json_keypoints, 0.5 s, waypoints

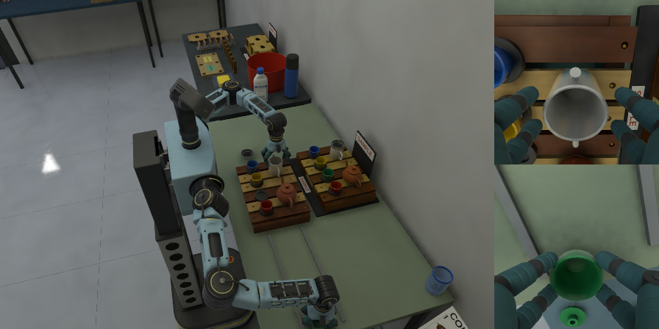R 340 -564 885, 0 0 -100, 95 -31 0, 34, tips 18 -25 131, 19 25 131, -19 26 131, -19 -26 131. L 413 128 972, 1 0 -100, 100 -3 1, 71, tips 19 44 131, 19 -44 131, -19 -43 131, -19 44 131. Base. Camera 46 -969 2072, 15 70 -70, 97 -25 -4
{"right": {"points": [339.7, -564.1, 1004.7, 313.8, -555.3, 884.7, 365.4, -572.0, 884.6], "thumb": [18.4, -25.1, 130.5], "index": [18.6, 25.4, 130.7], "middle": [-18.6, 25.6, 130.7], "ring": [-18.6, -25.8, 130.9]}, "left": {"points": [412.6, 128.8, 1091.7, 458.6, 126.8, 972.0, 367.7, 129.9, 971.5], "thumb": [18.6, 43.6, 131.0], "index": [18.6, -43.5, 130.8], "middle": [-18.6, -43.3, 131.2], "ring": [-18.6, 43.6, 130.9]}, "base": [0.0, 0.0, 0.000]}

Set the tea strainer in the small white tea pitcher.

{"right": {"points": [339.3, -545.8, 1111.2, 320.6, -539.5, 991.2, 357.9, -551.6, 991.2], "thumb": [18.3, -22.5, 129.7], "index": [18.6, 20.8, 129.6], "middle": [-18.6, 20.9, 129.4], "ring": [-18.6, -20.6, 129.6]}, "left": {"points": [381.5, 202.2, 1131.8, 428.0, 200.3, 1012.0, 336.2, 203.4, 1011.6], "thumb": [18.6, 44.3, 130.9], "index": [18.6, -43.9, 130.6], "middle": [-18.6, -43.9, 131.2], "ring": [-18.6, 44.0, 130.9]}, "base": [0.1, 0.0, 0.000]}
